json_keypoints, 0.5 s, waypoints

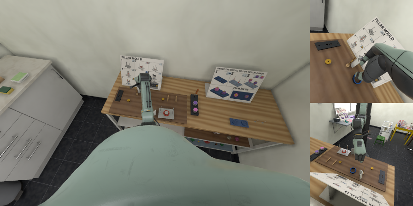R 736 2 165, -1 0 -100, 98 20 -1, 16, tips 20 32 149, 21 80 150, 8 52 90, -13 49 79. Camera 97 -13 943, 51 -10 -86, -19 -98 0
{"arm": {"points": [737.1, 1.4, 284.9, 718.7, -1.9, 165.1, 753.5, 5.1, 164.8], "thumb": [19.5, 31.7, 148.7], "index": [20.5, 80.4, 150.0], "middle": [8.0, 52.2, 89.9], "ring": [-13.3, 48.6, 79.4]}}

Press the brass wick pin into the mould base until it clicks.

{"arm": {"points": [779.9, 37.9, 282.0, 762.3, 34.7, 162.0, 797.4, 41.1, 162.0], "thumb": [19.5, 32.0, 148.7], "index": [20.4, 80.5, 150.0], "middle": [7.7, 52.4, 90.4], "ring": [-13.3, 48.5, 79.0]}}
